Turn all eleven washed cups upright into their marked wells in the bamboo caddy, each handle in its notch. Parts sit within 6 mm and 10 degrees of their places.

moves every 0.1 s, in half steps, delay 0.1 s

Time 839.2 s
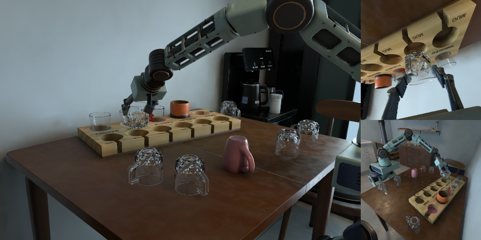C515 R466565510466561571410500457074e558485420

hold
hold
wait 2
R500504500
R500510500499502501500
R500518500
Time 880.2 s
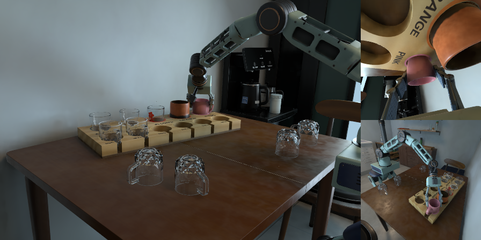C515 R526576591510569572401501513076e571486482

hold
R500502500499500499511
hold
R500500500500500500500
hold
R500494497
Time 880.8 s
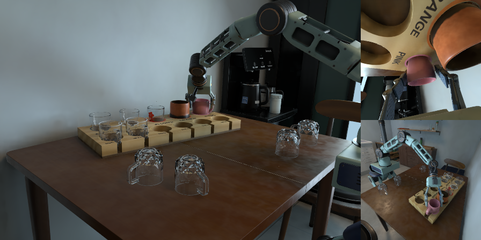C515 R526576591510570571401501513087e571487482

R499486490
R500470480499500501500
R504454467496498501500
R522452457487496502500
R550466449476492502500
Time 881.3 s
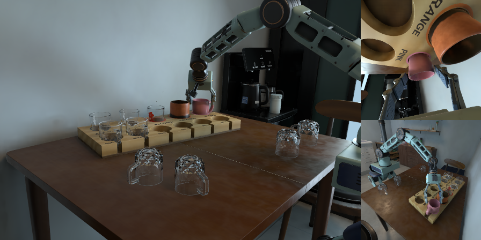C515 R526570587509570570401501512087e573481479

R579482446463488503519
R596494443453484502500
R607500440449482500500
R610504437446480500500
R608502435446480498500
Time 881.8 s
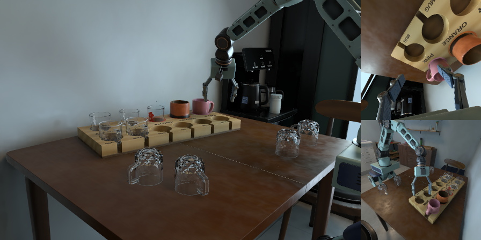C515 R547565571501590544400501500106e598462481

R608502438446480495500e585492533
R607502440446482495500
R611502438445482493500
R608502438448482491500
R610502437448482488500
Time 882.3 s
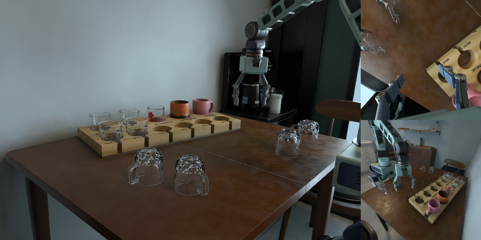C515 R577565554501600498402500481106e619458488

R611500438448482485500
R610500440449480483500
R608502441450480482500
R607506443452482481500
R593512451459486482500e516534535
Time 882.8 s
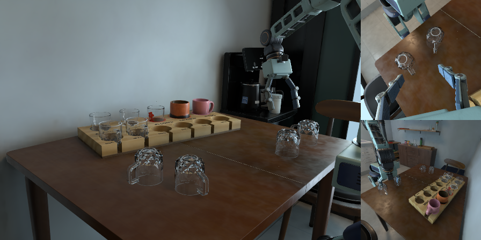C515 R606564538517588455407500463106e626464497

R573516460467488485500
R551518471477490489500
R531520483487494493500
R515514493493498496500
hold
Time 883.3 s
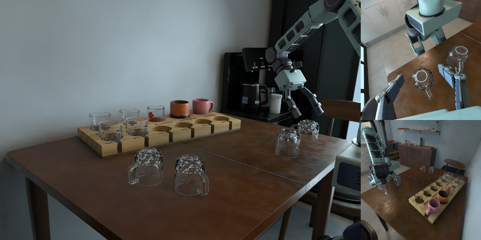C515 R623568528532571437411499454106e628471503

hold
R500500500
hold
hold
R500508500
R500520500
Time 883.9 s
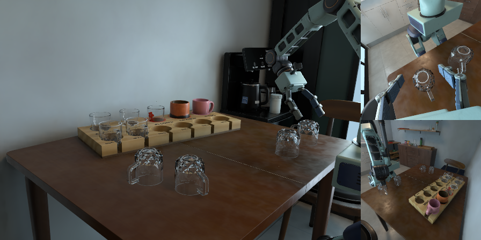C515 R624569528532570436411499454106e628472504

R500534500
R499542501
R500544500
R501538501
R500528500
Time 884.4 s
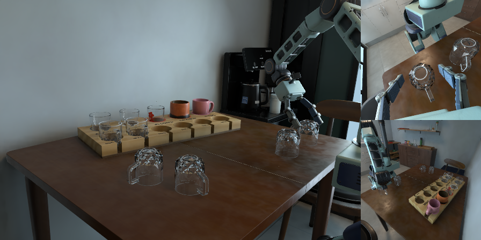C515 R624579528533570436411499454106e628476507

R499518501503500500460
R500508500503500500460
R500502500500500500460
R500500500500500500462
hold
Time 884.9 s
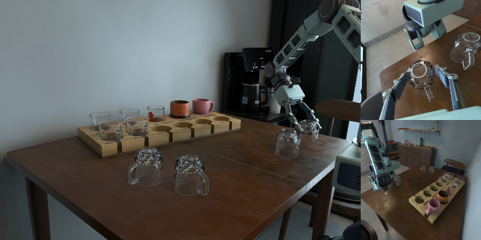C515 R624583528533570437411500454080e627478509

hold
R501498501500500500490
R501490501500498500490
R500476500501498501500
R499458499509494506500
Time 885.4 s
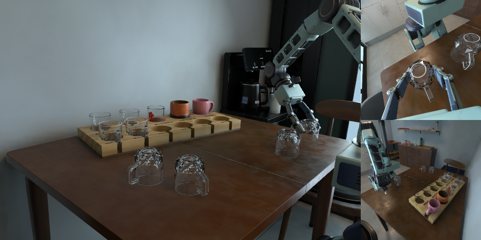C515 R624581528533570437412500453073e627478508

R499444499516486510500
R499446499524480515500
R497458500531474520500
R499478499533472524500
R497492500533470529500
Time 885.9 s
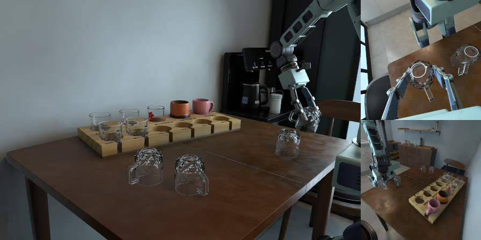C515 R623570528531586460421500439073e630461493

R497498500531470531500
R497498500530470532500
R496500499527470535500
R496500499526470537500
R496498499523470537500
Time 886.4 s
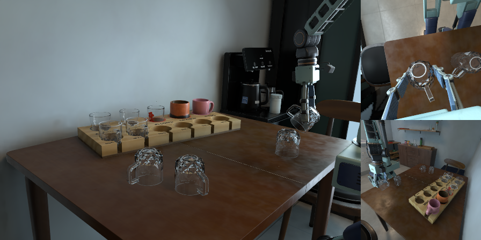C515 R622570528508599493442499418073e636446468

R496498499522470538500
R496498499520468539500
R496498499517468539500e535500484
R496498499515468542500
R496500499512468545500
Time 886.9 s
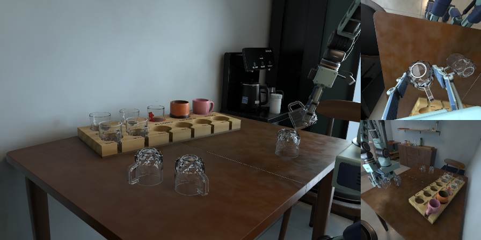C515 R621570527471595509468499405073e643443456

R494506497509468545500
R494514497509470542500
R496524496506474537500
R497534494503480531500
R499534499502486521500
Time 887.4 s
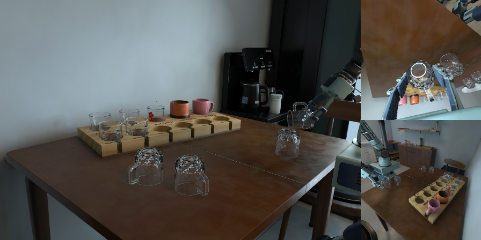C515 R620573526435576503495499400073e664451467

R499528499500492511500
R500514497
hold
R500498500500500500500
hold
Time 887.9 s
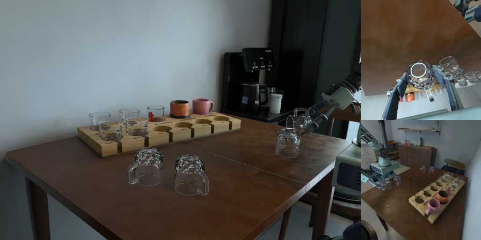C515 R620578526429571499500499400073e674459473

R500500500
R500504500
R500510500
R500520500
R501528499
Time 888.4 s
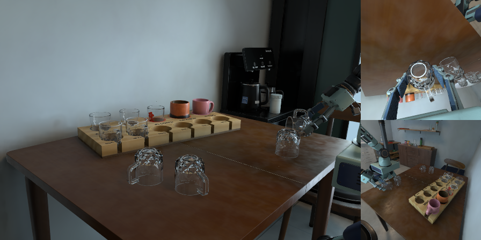C515 R619580526429571499500499400073e675460474

R501528499
R500524500
R500516500
R500508500500498500510
R500504500501500499507
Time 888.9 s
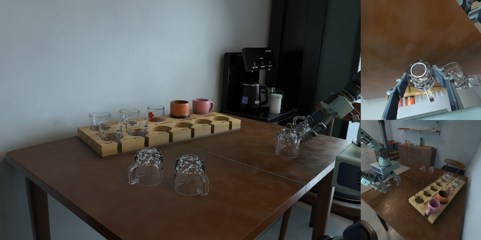C515 R619586526429570499500499400073e679464478

hold
R500500500500500500500
hold
R500500500499500493500
R497500500500500483500
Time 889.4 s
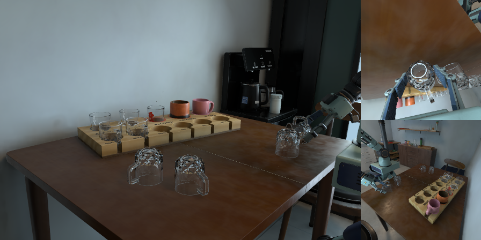C515 R620587526429571499501499400081e679464478

R492502500501500470500
R487502499500500458500
R487500499500500449500
R487500499500500446500
R486500500500500446500
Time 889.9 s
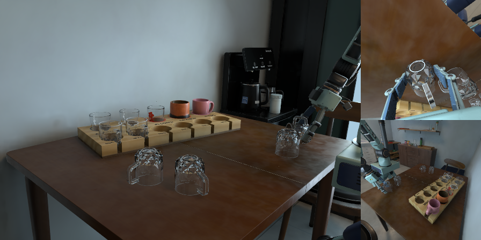C515 R617587526459591499500499400081e659453476

R486500500500500446500e401482490
R489500500501500448500e417492496
R489498500501500448500
R486498500500500446500
R487500502500500446500
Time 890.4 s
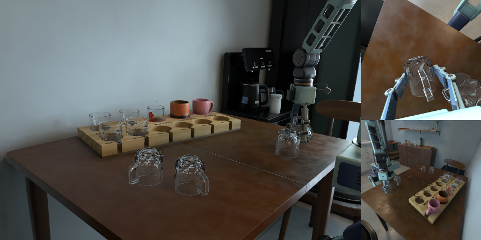C515 R614587526507600499501499400081e632449474

R487500502500500446500
R487498502501500448500
R489498500501500453500
R492500500501500462500
R494500500501500473500
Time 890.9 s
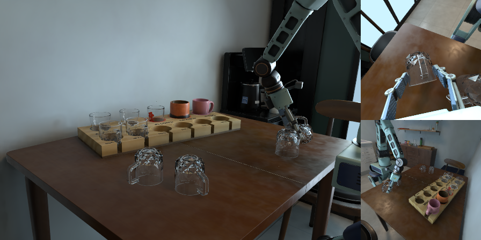C515 R611587526551586500501499400081e609457481

R496500499500500483500
hold
R500500500501500499500
hold
hold
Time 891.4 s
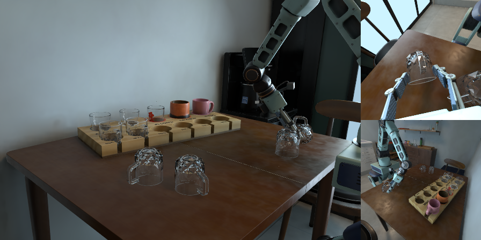C515 R610587526560580500501500400081e602461484

hold
R500500500500500500482
hold
hold
hold
hold
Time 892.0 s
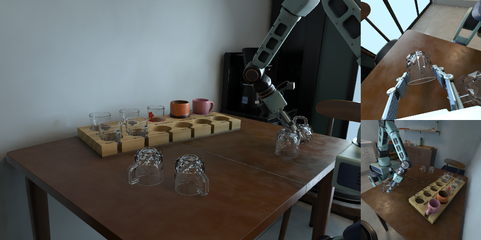C515 R610587526560580500501500400074e602461483

hold
R500498500499500504500
R500496500499500510500
R499490499499500521500
R496484499499500535500
R497480500500500545500
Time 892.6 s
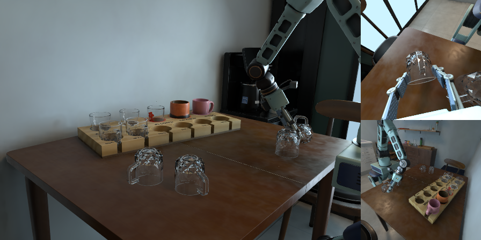C515 R610586526553585500501499400074e606458482

R499480499500500551500
R496476499499502552500
R490470502499502550500
R479462502500502545500
R460448500500506537500
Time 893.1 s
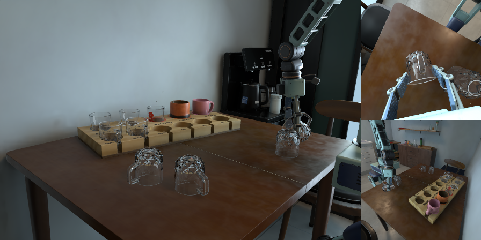C515 R608580526509600499500499400074e627447470

R439440499500510528500
R417444499500514523500
R400456499502518521500
R390476498502518521500
R383490500504520524500
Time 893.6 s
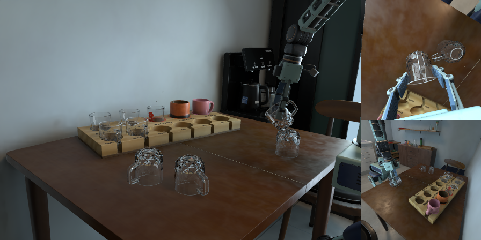C515 R590566526481598502489499401074e631444461

R377496500506522525500
R376498498506522525500
R376500498506520525500
R377500500507520524500
R377498500510522524500
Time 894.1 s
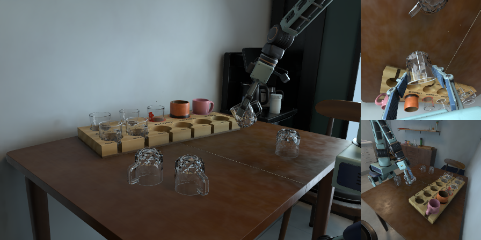C515 R557565525461591512470499405074e626445464

R376498498510522524500
R376498498510522524500
R376498498512520523500
R377498500513520524500
R377498500514522523500
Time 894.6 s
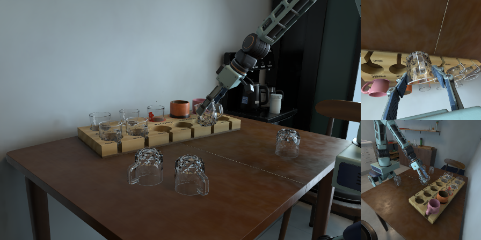C515 R524565525447580529451500413074e613449468

R378498498514522520500
R385496497514520520500
R405496499514516517500
R429498501510512513500
R453498499507508507500
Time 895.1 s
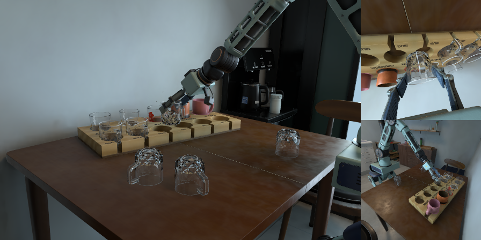C515 R493565525442565549436500423074e589457462

R473498499504504504500
hold
hold
hold
R500498500
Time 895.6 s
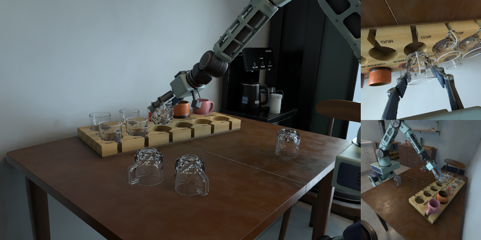C515 R487565525441561553433500426074e583460459

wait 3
R500504500
R500510500
R500518500
R501524499499502499500
R501530499
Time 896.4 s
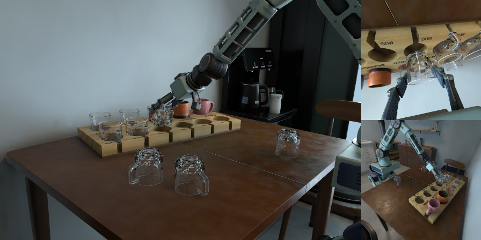C515 R486567525441561553433500426074e582461461

R500532500e489516520
R500530500e492516523
R500526500e493514518
R501522499
R501518499
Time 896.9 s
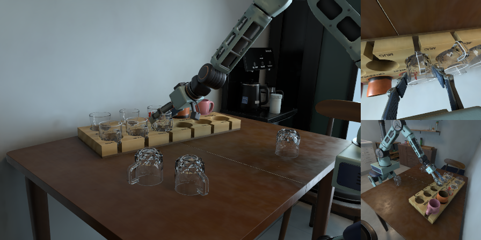C515 R486576525442562553432500427074e579465465

R500512500
R500506500
hold
hold
R501502501500500500510
